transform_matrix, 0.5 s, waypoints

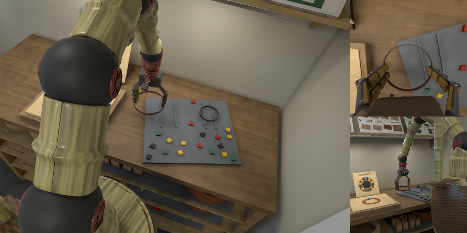R 634 212 956, 1 0 -100, 33 -95 1, 114. Base. Camera -10 -185 1768, 60 24 -76, 49 -86 11
matrix: 0.946 0.325 0.011 0.634 0.325 -0.946 -0.002 0.212 0.010 0.005 -1.000 0.956; gripper: 0.114
base: 0.000 0.000 0.000

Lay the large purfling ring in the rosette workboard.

matrix: 0.962 0.273 0.014 0.562 0.273 -0.962 0.012 0.353 0.016 -0.007 -1.000 0.956; gripper: 0.115
